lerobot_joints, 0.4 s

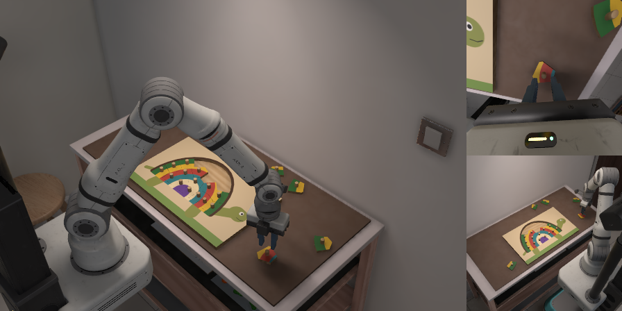R joints 40 30 115 0 35 -60, 426 -307 871, 0 0 -100, 35 -94 0, 26. Torso joints 474. Base. Camera -346 -1012 2068, 52 57 -64, 72 -70 -3
{"j1.pos": 39.9, "j2.pos": 29.7, "j3.pos": 114.8, "j4.pos": -0.3, "j5.pos": 35.4, "j6.pos": -60.3, "grip.pos": 24, "t1.pos": 474.3, "forward.pos": 0.0, "left.pos": 0.0, "turn_left.pos": 0.0}

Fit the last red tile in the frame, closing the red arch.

{"j1.pos": 39.7, "j2.pos": 31.3, "j3.pos": 115.2, "j4.pos": -0.4, "j5.pos": 33.3, "j6.pos": -59.9, "grip.pos": 24, "t1.pos": 474.2, "forward.pos": 0.2, "left.pos": 0.0, "turn_left.pos": 0.0}
